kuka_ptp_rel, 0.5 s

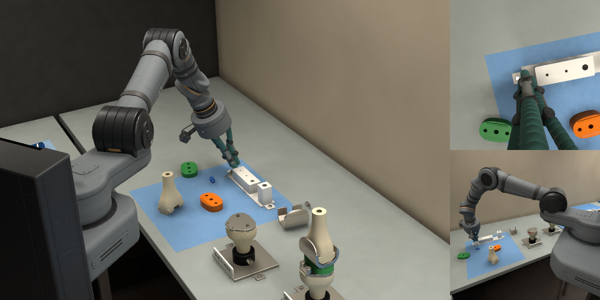R joints 3 -18 66 75 -44 32 38, 745 43 40, 31 -20 -93, -6 -98 19, 4. Torso joints 835. Base. Camera -870 -928 1081, 75 46 -47, 50 -86 -5

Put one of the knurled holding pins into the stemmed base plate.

PTP_REL {A1 24.46, A2 -37.93, A3 -0.82, A4 12.42, A5 -45.87, A6 -2.17, A7 49.21}
GRIP(16.9)
